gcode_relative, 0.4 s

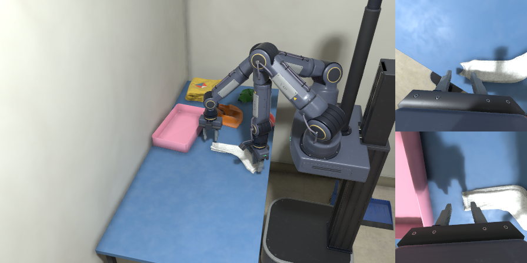R 566 -8 58, 0 0 -100, -100 -1 0, 46. L 309 130 46, 0 0 -100, 57 -82 0, 46. Base. Camera 206 1350 1159, 24 -76 -60, -96 -28 -3

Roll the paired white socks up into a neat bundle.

T1 G91 G1 X-5.0 Y-39.2 Z39.5 A0.0 B0.0 C3.3 S45.6
T2 G91 G1 X2.2 Y-3.6 Z-7.1 A-2.6 B-1.7 C0.5 S48.9
